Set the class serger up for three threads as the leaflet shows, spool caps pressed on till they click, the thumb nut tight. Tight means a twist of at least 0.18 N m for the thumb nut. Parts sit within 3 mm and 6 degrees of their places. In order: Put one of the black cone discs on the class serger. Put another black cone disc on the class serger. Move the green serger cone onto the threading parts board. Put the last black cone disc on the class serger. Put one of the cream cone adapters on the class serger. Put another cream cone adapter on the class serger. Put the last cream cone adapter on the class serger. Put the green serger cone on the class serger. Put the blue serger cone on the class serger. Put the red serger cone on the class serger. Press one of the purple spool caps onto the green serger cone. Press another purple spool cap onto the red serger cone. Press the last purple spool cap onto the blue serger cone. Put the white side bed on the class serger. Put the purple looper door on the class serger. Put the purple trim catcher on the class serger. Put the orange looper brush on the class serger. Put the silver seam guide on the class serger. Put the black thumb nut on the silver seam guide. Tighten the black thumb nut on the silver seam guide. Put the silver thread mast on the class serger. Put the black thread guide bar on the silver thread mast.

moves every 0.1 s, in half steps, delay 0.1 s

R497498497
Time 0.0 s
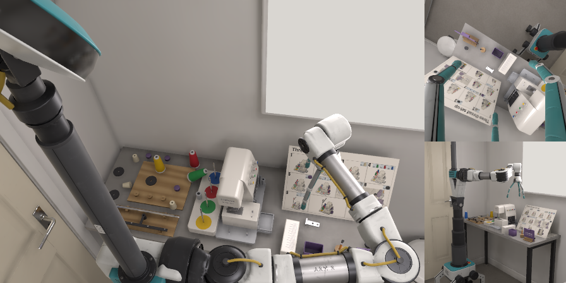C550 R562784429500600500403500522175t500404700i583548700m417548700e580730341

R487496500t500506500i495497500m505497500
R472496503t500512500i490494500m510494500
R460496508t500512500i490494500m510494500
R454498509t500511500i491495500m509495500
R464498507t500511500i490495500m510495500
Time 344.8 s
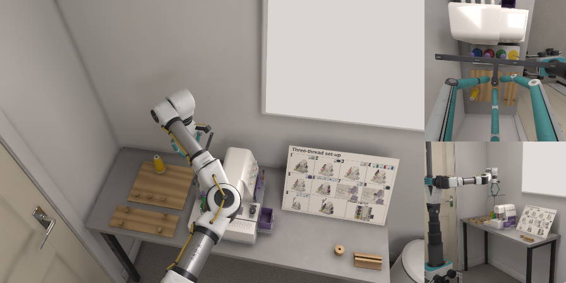C550 R449794477497600500435498424029t500479698i518510699m482510699e481742392

hold
hold
R507496495500508497500
R515494494498514493500
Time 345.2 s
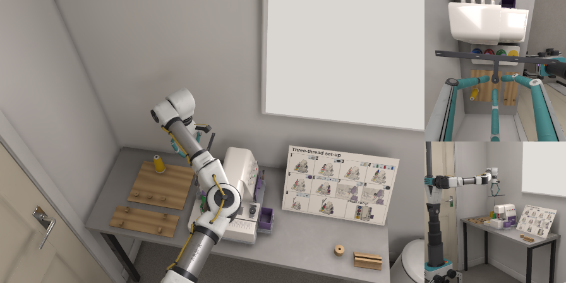C550 R449794477497600500435498424031t500478699i519511699m481510699e481742392

R515494494498514493500
hold
R500498497501504498500
hold
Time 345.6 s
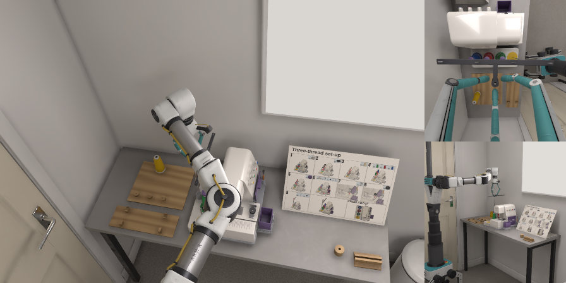C550 R451794477499600499430499428031t500478699i519511699m481511699e481742392

hold
hold
Rt500505500i497498500m504498500
hold
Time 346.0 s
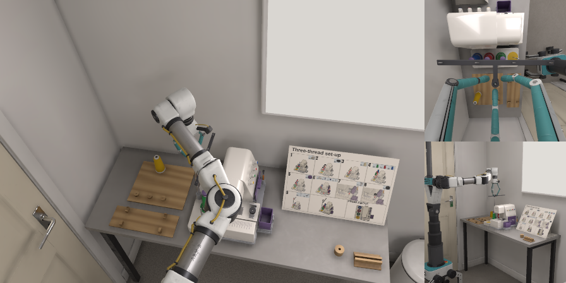C550 R451794477500600500430500429031t500478699i519511699m481511699e482742392

Rt500505500i497498500
Rt500505500i497498500m504498500
Rt500505500i497498500
Rt500505500i497498500m503498500
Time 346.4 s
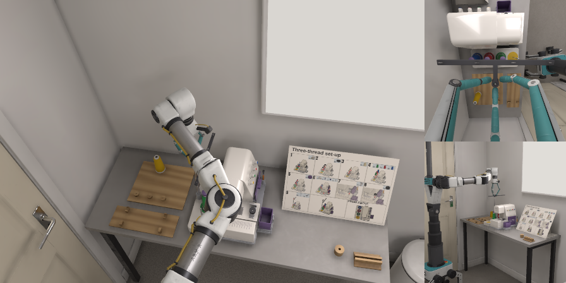C550 R451794477500600500430500429020t500484699i516509699m486508699e482742392

Rt500505500i497498500m503498500
Rt500499500i501500500m503498500
Rt500499500m504498500
Rm504498500
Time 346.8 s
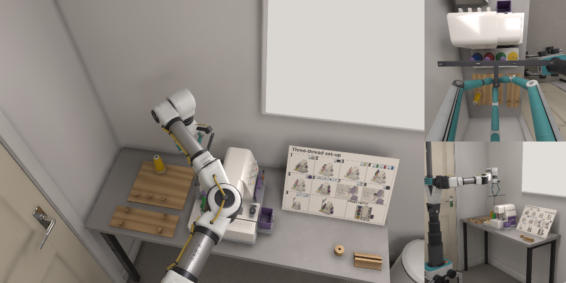C550 R451794477500600500430500429014t500488700i514508699m489506699e482742392

Rm504498500
Rt500504499i495498499m504498499
Rt500506498i493497498m505497497
Rt500506498i492496498m506497497
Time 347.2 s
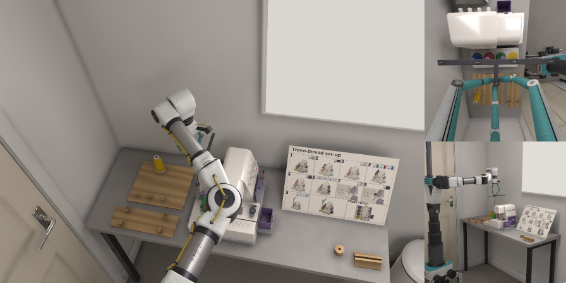C550 R451794477500600500430500429013t500487700i515508699m492504700e482742392

Rt500507498i491495497m508496497
Ri490494497m508495497
R497496497t500506498
R490496500
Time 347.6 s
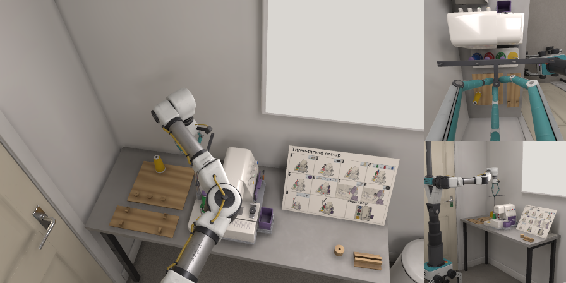C550 R451794477500600500430500429011t500489699i514508699m492504699e482742392

R482496503m508496497
R474496507
R471496507
R471498507
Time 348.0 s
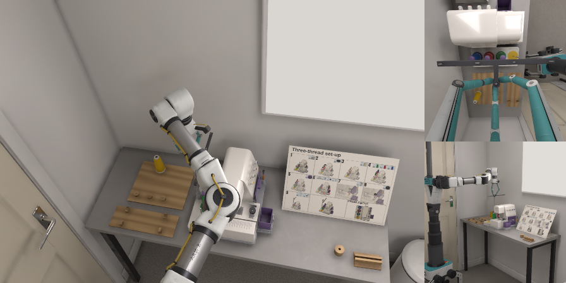C550 R449794477499600500430500429011t500489699i514508699m492504699e480742393

R472498506
hold
R489498501
hold
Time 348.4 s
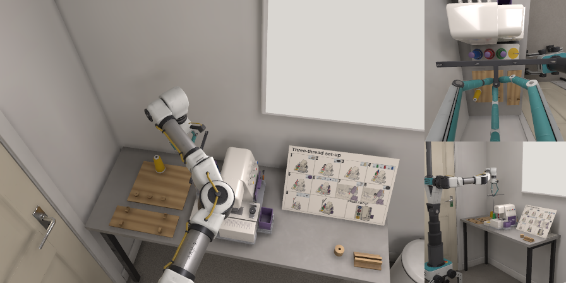C550 R445794479500600500430500429011t500489699i514508699m492504699e477741394

hold
R498496496
R504496495t500507498i489495496m508497497
R507496495t500508497i487494495m510496496
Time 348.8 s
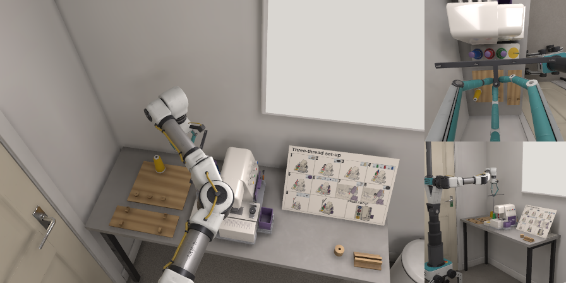C550 R445794479500600500430500429011t500489699i514507699m493504699e476741394

R509498495t500506498i490495496m508497497
R511498493
R511498493
R511498493m508496497
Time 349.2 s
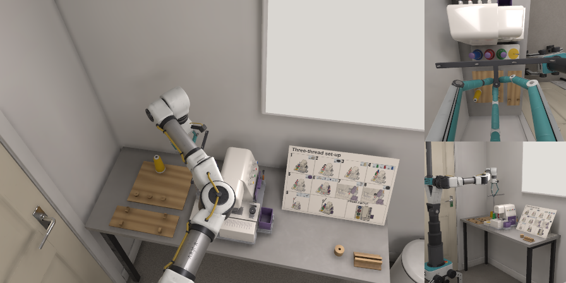C550 R447794479500600500430500429011t500489699i514508699m493504699e477742394

R509498495
hold
hold
hold
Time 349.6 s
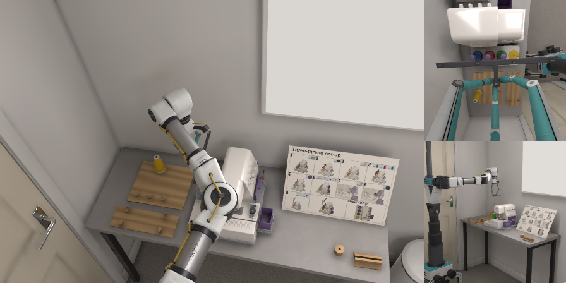C550 R449794478500600500430500429011t500489699i514508699m493504699e479742393

hold
Rt500497499i504502500m497502499
hold
Ri503502499
Rt500495500i503502500m496502500
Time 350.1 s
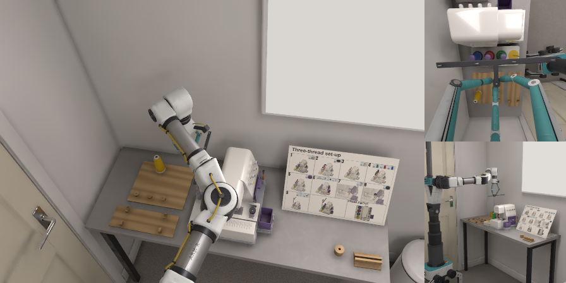C550 R449794478500600500430500429017t500487698i517510699m490506698e479742393

Rt500494501m495503501
Rt500493501i501501501m494503501
Rm494503501
hold
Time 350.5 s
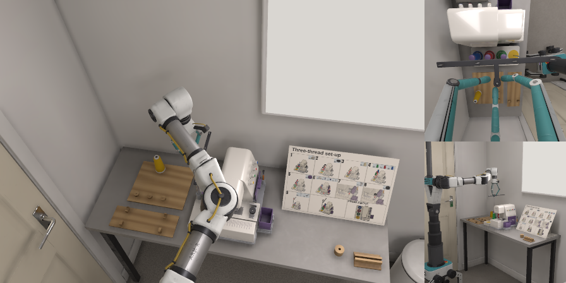C550 R449794478500600500430500429028t500479699i519511699m485509699e479742393

hold
hold
R501494493498494499500
R504494488500490497500
R504494488500490497500
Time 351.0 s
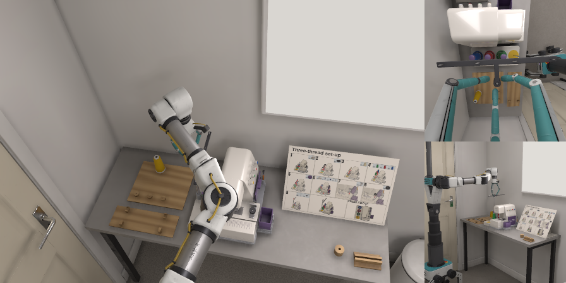C550 R449794478500600500430500428030t500478699i519511699m482511699e479742393

hold
hold
hold
Rt500501500i498499500m502499500
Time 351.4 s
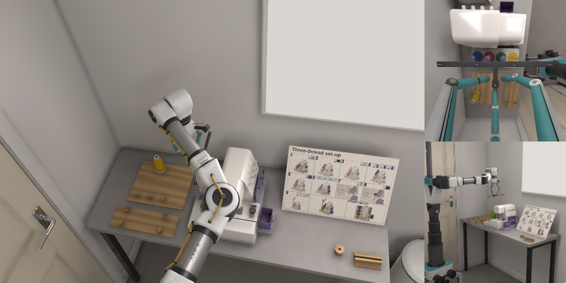C550 R450793477501600500433500425030t500478699i519511699m482511699e480742392

Rt500504500i496498500m504498500
Ri496498500
Rt500504500i496498500m504498500
Rt500504500i496498500m504498500
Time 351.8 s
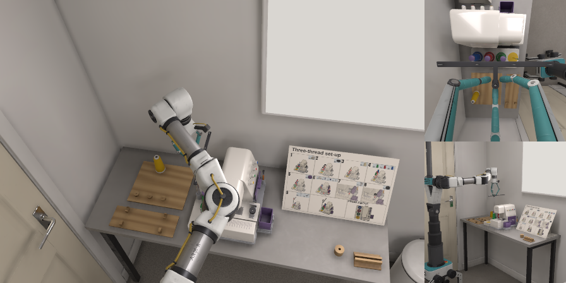C550 R450793477501600500433500425022t500482699i515509699m485509699e480742392

Ri496498500
Rt500504500i496498500m504498500
Rt500504500i496497500m504498500
Rt500499500i499499500m500499500
Rt500503499i494496498m505497498
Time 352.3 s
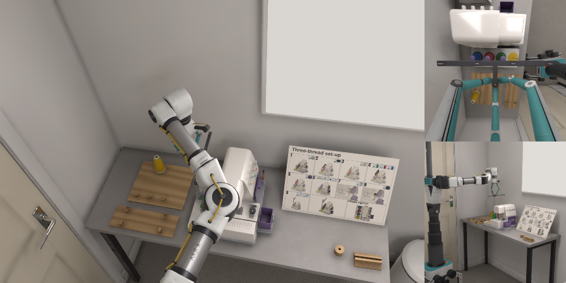C550 R450793477501600500433500426013t500487699i512507700m489507700e480742392

Rt500507497i489494495m510494495
Rt500511496i486492494m513493494
hold
Ri488492495
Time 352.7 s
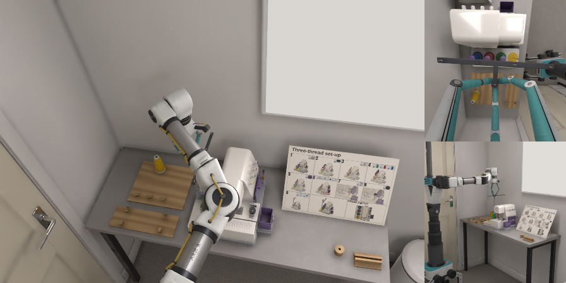C550 R450794477501600500433500425011t500487699i510506699m490506698e480742392

Rm511493496
hold
R495496496
R487496500500498500500
R479496504500496500500
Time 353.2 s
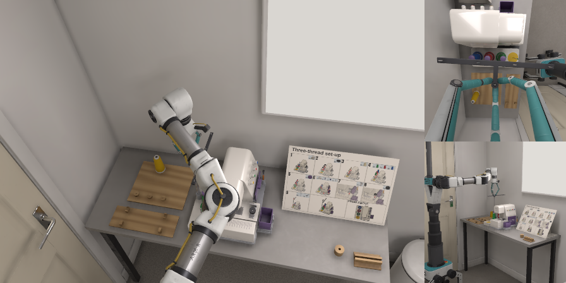C550 R450793477501600500433500425011t500487698i510506699m490506699e480742392

R472496506500494500500
R472498506
R477498502502496501500
hold
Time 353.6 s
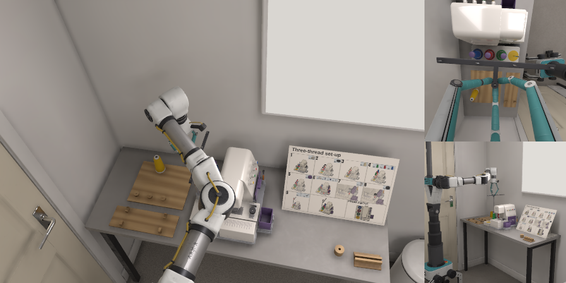C550 R446793478501600499435500424011t500487698i510506699m490506699e477742394

hold
hold
R498496496
R503496497e503492500
